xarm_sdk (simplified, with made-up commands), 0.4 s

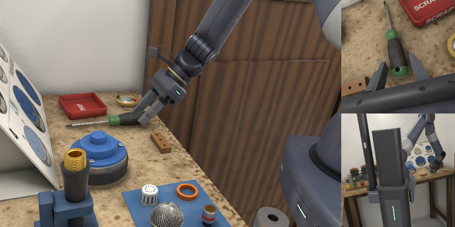R 462 -263 25, 60 24 -77, 37 -93 0, 45. Camera 401 496 392, -1 -91 -42, -99 -3 11
arm.set_servo_cartesian([462.1, -262.8, 24.5, -179.6, -40.0, 21.6])
arm.set_gripper_position(350)

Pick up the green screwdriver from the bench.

arm.set_servo_cartesian([462.6, -262.7, 14.0, -179.6, -40.0, 22.1])
